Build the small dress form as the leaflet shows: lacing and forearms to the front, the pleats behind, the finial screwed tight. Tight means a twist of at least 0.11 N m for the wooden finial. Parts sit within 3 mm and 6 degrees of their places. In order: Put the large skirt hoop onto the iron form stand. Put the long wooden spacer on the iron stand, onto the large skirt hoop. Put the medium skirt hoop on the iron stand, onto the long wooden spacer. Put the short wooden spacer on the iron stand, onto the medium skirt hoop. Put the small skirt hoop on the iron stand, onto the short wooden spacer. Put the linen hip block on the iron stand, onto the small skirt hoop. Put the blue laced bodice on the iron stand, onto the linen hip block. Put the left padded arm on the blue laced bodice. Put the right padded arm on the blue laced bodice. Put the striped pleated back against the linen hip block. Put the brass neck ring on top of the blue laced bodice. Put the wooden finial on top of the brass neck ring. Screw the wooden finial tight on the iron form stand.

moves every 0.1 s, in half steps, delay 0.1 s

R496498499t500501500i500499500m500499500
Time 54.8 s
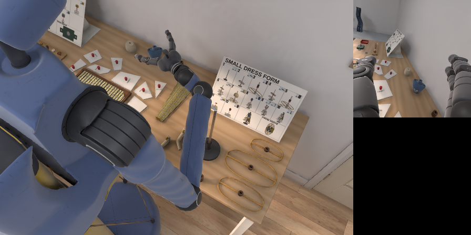C558 R473751503443510581579479558152t500408677i515590678m485590678e508791337

R496486499t500509500i500491500m500491500
R496468499t500512500i500488500m500488500
R498442500t500511500i500489500m500489500
R498418500t500509499i500490499m500490499
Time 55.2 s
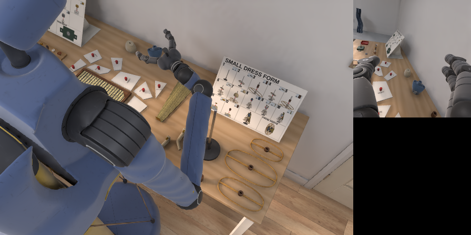C558 R472747503443510581579479558139t500418677i515580679m485580679e509791338

R498402500t500507499i500489499m500489499
R498394500t500506500i500489500m500489500
R498388500t500506500i500488500m500488500
R496388499t500507500i500488500m500488500e552468569
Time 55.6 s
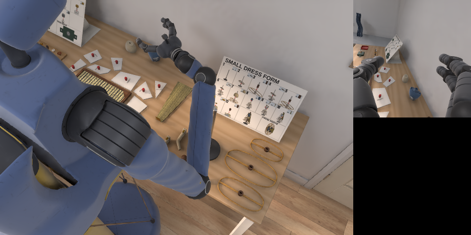C558 R473727503443511582579479558118t500427677i515567678m485567678e517787348

R496388499t500508500i500488500m500488500e551462573
R496388499t500508500i500488500m500488500e555456574
R496386499t500509500i500488500m500488500e561448574
R496388499t500509500i500488500m500488500e561442576
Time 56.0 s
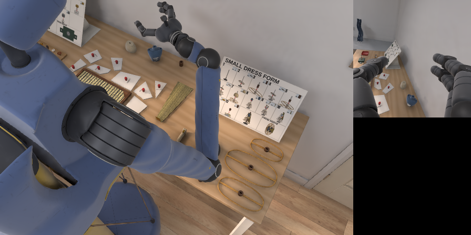C558 R473704503443511582579479558095t500436677i515553678m485553678e528779363

R496388499t500509500i500488500m500488500e560436578
R496390499t500509500i500488500m500488500e560430578
R496388499t500510500i500495500m500495500e558424578
R496388499t500511500i500495500m500495500
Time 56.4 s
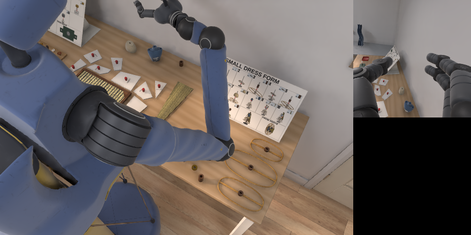C558 R473681503443511581579479558070t500447677i515539678m485539678e541766379

R496390499t500512500
R496394499t500511500
R496408499t500507499i500493499m500493499e573404532
R496424499t500503500i500499500m500499500e567414515
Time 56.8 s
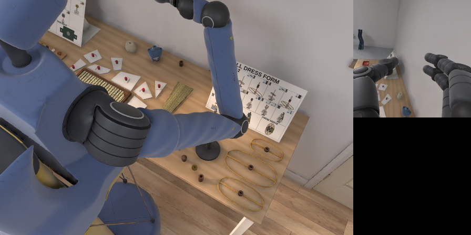C558 R473659503443511581579479558054t500460677i515536678m485536678e552747395

R496448498t500507499i500495499m500495499e539448507
R494476497t500501500i500502500m500502500
hold
hold
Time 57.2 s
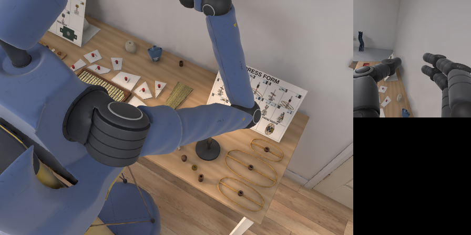C558 R473650503443511581579479558046t500465676i515533678m485533678e562734399

hold
hold
hold
R492496499
hold
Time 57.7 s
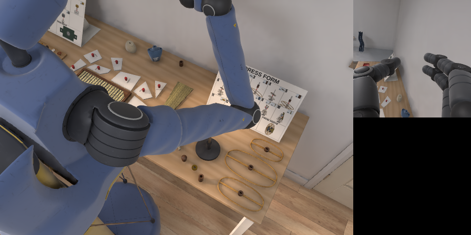C558 R473651503443511581579479558049t500463676i515535678m485535678e562734399

hold
R496498498
hold
hold
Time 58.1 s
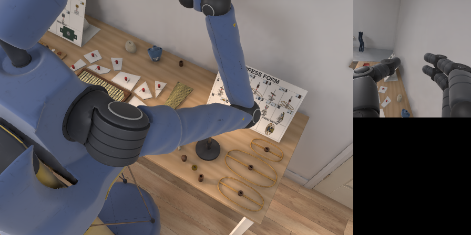C558 R472650503443511581579479558049t500463676i515535678m485535678e562734399

B495494501
B486483502
B476471503
B469462503
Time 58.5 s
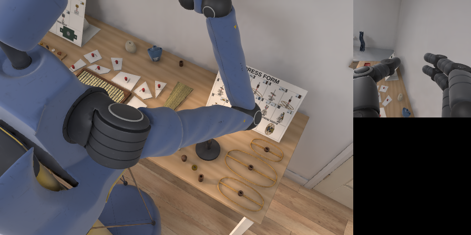C558 R473651499442511581578479558049t500463676i515535678m485535678e563734395

R500494488 B464456504
B463455504
B465457504
B471464503
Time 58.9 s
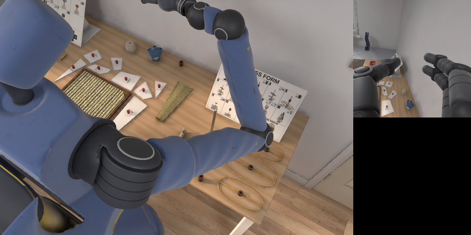C558 R479650475442510581578479559049t500463676i515535678m485535678e569734376

B478474502
B488486501
hold
hold
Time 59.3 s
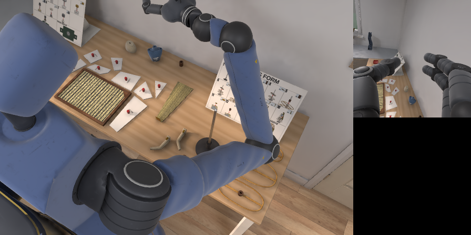C558 R481650465441510580577479560049t500463676i515535678m485535678e572734364

hold
hold
hold
hold
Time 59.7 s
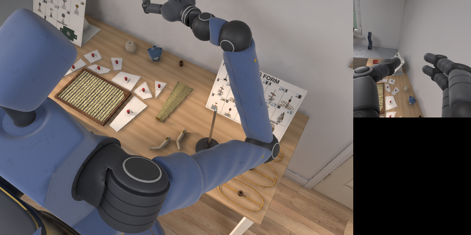C558 R481651466441511580578479560049t500463676i515535678m485535678e573734363

hold
hold
R509514489498496498500
R526532473496490498500
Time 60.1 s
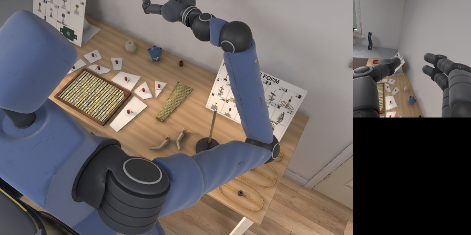C558 R481651466441511580577479560049t500463676i515535678m485535678e573734363

R542550455495486495500
R551560448493482495500
R558566445493482495500
R558568445493484495500
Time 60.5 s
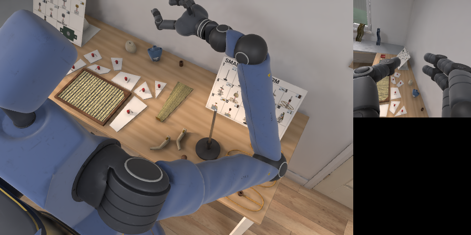C558 R491662456434516573570480568050t500463676i515535678m485535678e578738349

R558568445493484495500e520526396
R558568445492486497500e515524397
R560568443494488497500e514520395
R560568441494488497500e514514393
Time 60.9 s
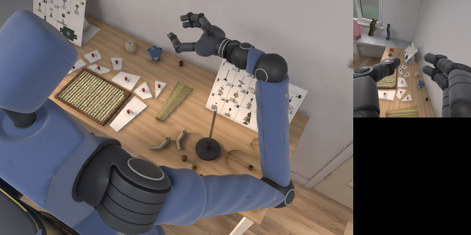C558 R504676445427520566563481576050t500463676i515535678m485535678e582744328

R560566441492490497500e512508395
R560568443492492497500
R560570443492492497500
R558572443492492499500
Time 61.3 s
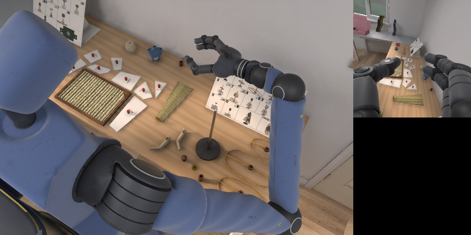C558 R517691432424524560558484580050t500463676i515535678m485535678e584746307

R556572445492494499500
R555574447492496497500
R553574446492498497500
R551576446492498497500e495490413
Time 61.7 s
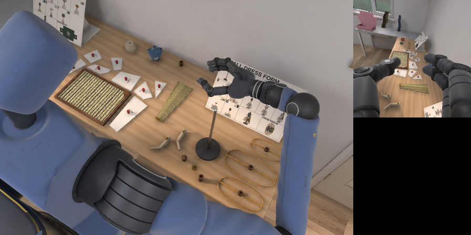C558 R529706420422527556555487583050t500463676i515535678m485535678e584745286

R547578448490500497500
R545580449490500497500
R545582451490500497500
R540584455490502497500e514446411
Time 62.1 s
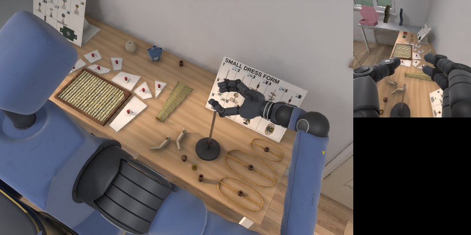C558 R540723409422531554555491583050t500463676i515535678m485535678e582743269

R536586456489502494500e531408399
R536588456489504493500e525414413
R531592460489506493500
R527596463489506494500
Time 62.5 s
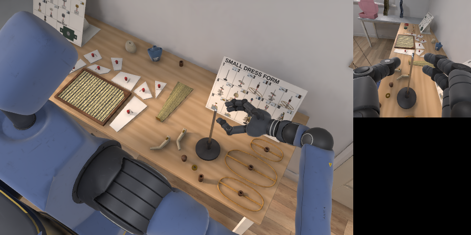C558 R548742400424538553556496583050t500463676i515535678m485535678e586730251

R522598467487506492500
R518600470487508492500
R511602475487510490500
R507602481487510490500
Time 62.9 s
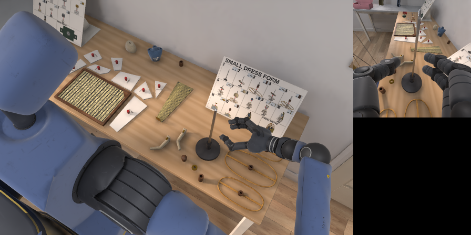C558 R554764394429545554560500580050t500463676i515535678m485535678e584728243

R498604488489510489500
R491606495489510489500
R483602504489512489500
R476600511489512489500
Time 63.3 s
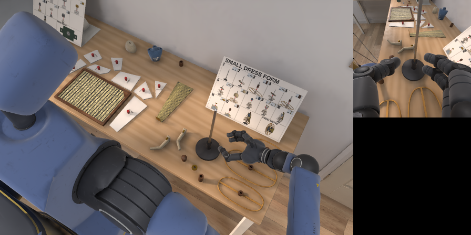C558 R554786392435553554565502576050t500463676i515535678m485535678e579732240

R471586518493512489500
R471572522495512489500
R473552521497510492500
R478538517499508494500
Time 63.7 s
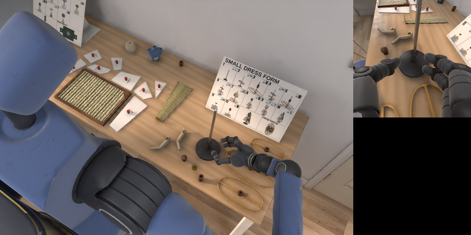C558 R549804396443560557571501570050t500463676i515535678m485535678e573741242

R486518512
R494506503498502498500
hold
hold
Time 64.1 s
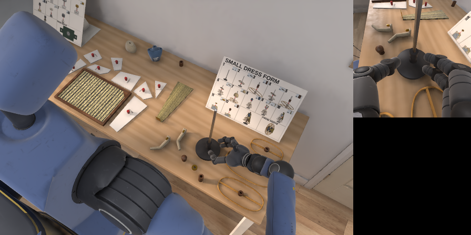C558 R547808398446561558573501568050t500463676i515535678m485535678e571745243

hold
hold
R498496500
hold
R500496500
R498496500
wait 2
R493506507500500498500
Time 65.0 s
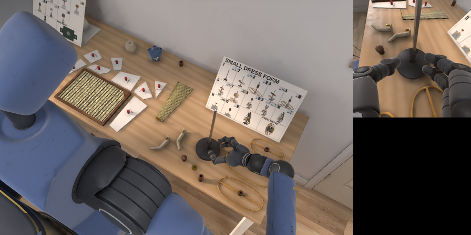C558 R547808398446561558573501568050t500463676i515535678m485535678e571745243

R488514515
R483522520
R481524522502502498500
R479526520
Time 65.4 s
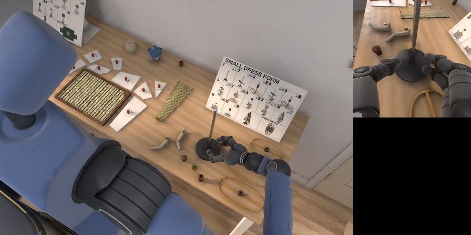C558 R545812401446562558573500568050t500463676i515535678m485535678e570748245

R482522518
R482520516
R484518512
R487514510
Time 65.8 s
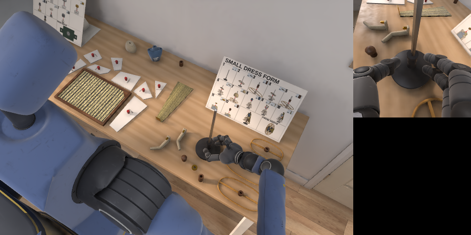C558 R542817405447561558574499568050t500463676i515535678m485535678e567752249

R489510509
R491508507
R493506505
R496504503
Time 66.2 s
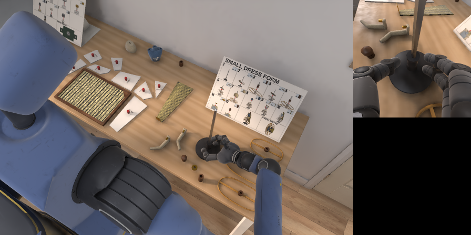C558 R540820407447561559574499567050t500463676i515535678m485535678e565755250

hold
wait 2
Rt500504500i500496500m500496500
hold
Rt500504500i500496500m500496500
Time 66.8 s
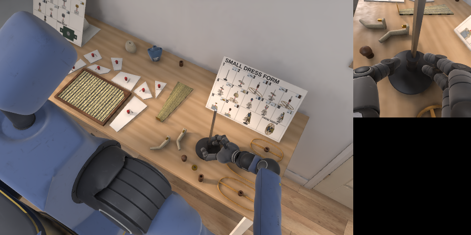C558 R540820407447562559574499567046t500465676i515533678m485534678e565755251

Rt500504500i500496500m500496500
Rt500504500i500496500m500496500
Rt500504500i500496500m500495500
Rt500504500i500496500m500495500
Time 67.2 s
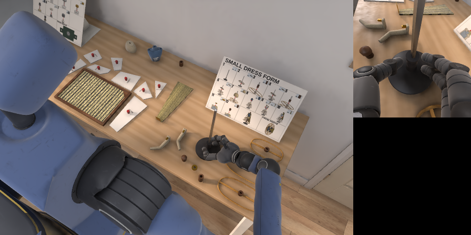C558 R540820407447562559574499567038t500470676i515529678m485532678e565755251

Rt500504501i500496501m500495500
Rt500504501i500496501m500494500
Rt500504500i500496500
Rt500506500i500494500m500493499
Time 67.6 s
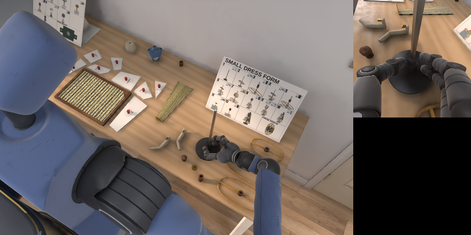C558 R540820407448562559574498567031t500474677i515524678m485531679e565755251

Rt500506500i500494500m500492499
Rt500505500i500495500
Rt500499500i500494500
Ri500494500m500492499
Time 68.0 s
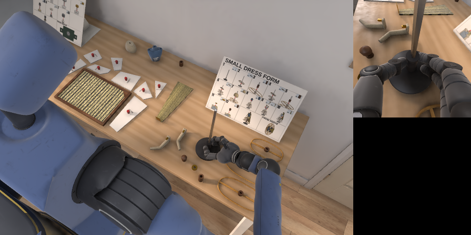C558 R540820407448562559574498567024t500478677i515518678m485531679e565755251

Ri500494500m500491499
Ri500500499
Rm500491498
Ri500501499m500491498
R496496498
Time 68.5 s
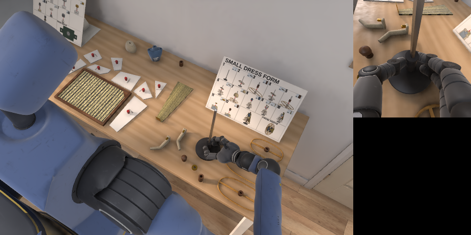C558 R540820407448562559574498567025t500476677i515516678m485529680e565755251

R500492498
R508490499m500492499
R516488498m500494500
R523492497m500495500
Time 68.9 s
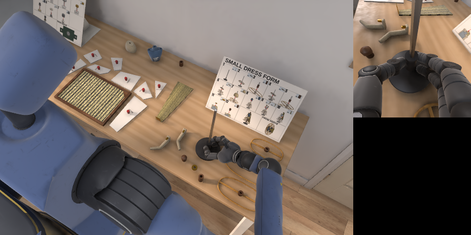C558 R541819407447562559574499567022t500474678i515517678m485520678e565755251

R524498499t500503499m500495500
R518504500m500494500
R510506503500500500500m500495500
R504506502m500494500
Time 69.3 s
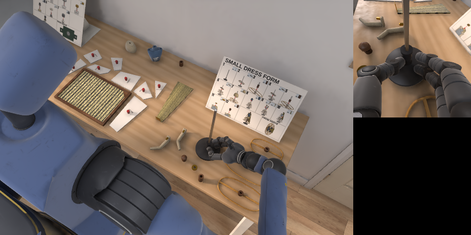C558 R545820406447562558574499568019t500474678i515517678m485514678e567753251

Rm500494500
Rm500499500
Rt500508498i500495499m500496498
Rt500513496i500491497m500492496
Rt500510496i500494498m500495497
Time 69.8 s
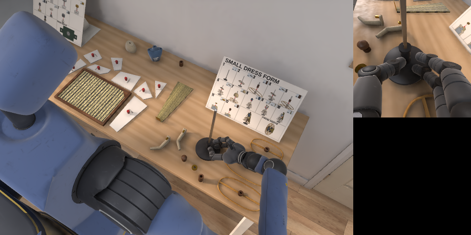C558 R546820406447562558574499568016t500475677i515516678m485511679e567753251

R498494504t500499499i500507500m500509500
R496490501t500488500i500521502m500523502
R491484495t500484501i500524502m500526502
R479484491t500484501m500521501
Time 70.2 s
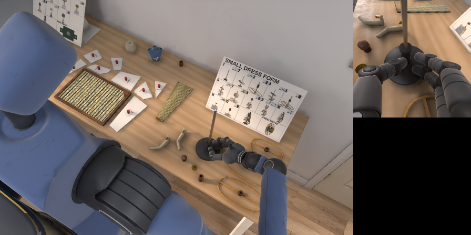C558 R546820406447562558573499568018t500476676i515518677m485515677e567753251

R472490494t500492500i500509500m500511500
R469496506t500498500
R472498516
R477498521
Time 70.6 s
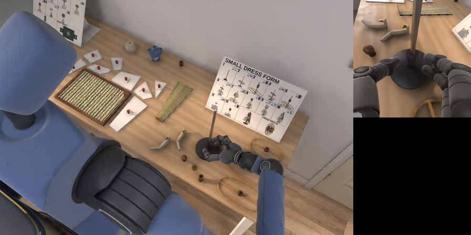C558 R541818406447562558574499568050t500462676i515535678m485535678e566753250

R482498518
R487498510
hold
hold
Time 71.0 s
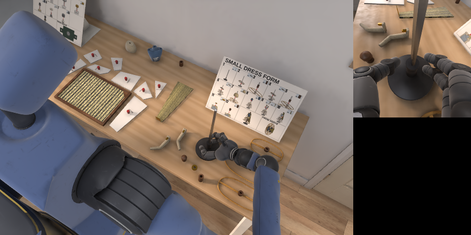C558 R538818410447562558574499568050t500463677i515535678m485535678e565756253

hold
Rt500505500i500495500m500495500
hold
Rt500505500m500495500
Rt500505500i500495500m500495500
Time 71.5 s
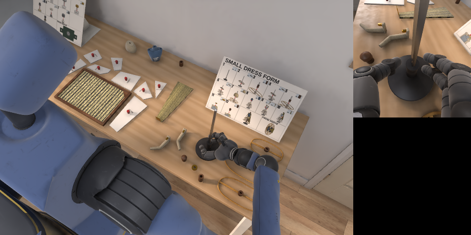C558 R538818410447562558574499568044t500466677i515532678m485532678e565756253

Rt500505500i500495500m500495500
Rt500505500m500495500
Rt500505500i500495500m500495500
Rt500505500i500495500m500495500
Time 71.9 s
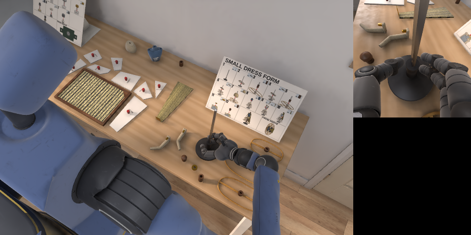C558 R537818410447562558574499568032t500472676i515527678m485527678e565756253

Rt500505500m500495500
Rt500505500i500495500m500495500
Rt500505500i500495500m500495500
Rt500505500m500495500
